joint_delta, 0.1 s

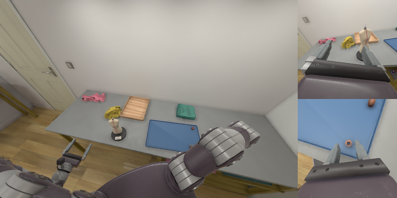R joints 84 36 60 81 92 33 6, 215 -487 86, 54 -1 -84, -2 -100 0, 47. L joints 54 54 26 115 -79 -89 145, 412 301 267, 90 -43 -7, -43 -83 -35, 94. Torso joints 822. Base. Head -18 43. Camera 19 -26 923, 69 -23 -69, -31 -95 0

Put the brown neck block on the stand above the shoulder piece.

R495511503488508500497500
